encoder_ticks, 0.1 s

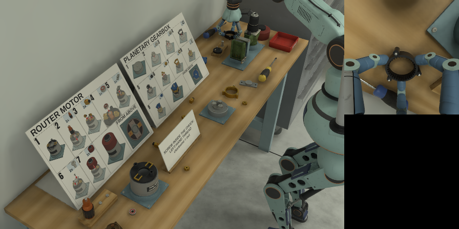R joints 28 62 48 4 62 -129, 572 -329 11, -1 -1 -100, -16 99 0, 54, tips 0 -35 140, 30 17 138, -30 17 138. Torso joints 256. Base. Camera -172 1388 1086, 40 -64 -66, -84 -54 0
2372,2757,2593,2096,2757,578,54,0,-35,140,30,17,138,-30,17,138,256,0,0,2048

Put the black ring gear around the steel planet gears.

2374,2739,2593,2097,2778,580,39,0,-26,137,17,10,133,-16,10,133,256,0,0,2048
